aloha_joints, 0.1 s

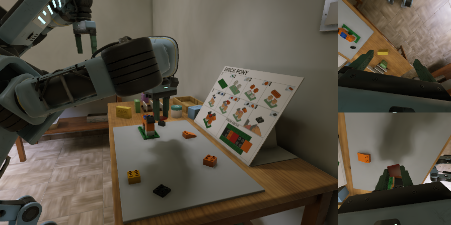R joints -13 116 58 106 107 -91 -46, 494 -376 113, -1 0 -100, -99 12 1, 31. L joints 164 14 -85 75 -57 111 -111, 478 52 334, 0 0 -100, 0 100 0, 110. Torso joints 238. Base. Camera -32 -850 347, 73 61 -30, 64 -77 0
[2.863, 0.249, -1.476, 1.316, -0.995, 1.942, -1.932, 1.00, -0.235, 2.031, 1.020, 1.843, 1.874, -1.582, -0.805, 0.28, 0.238, 0.000, 0.000, 0.000]

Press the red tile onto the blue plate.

[2.865, 0.249, -1.475, 1.314, -0.994, 1.944, -1.932, 1.00, -0.223, 2.149, 1.034, 1.808, 1.944, -1.565, -0.595, 0.18, 0.238, 0.000, 0.000, 0.000]
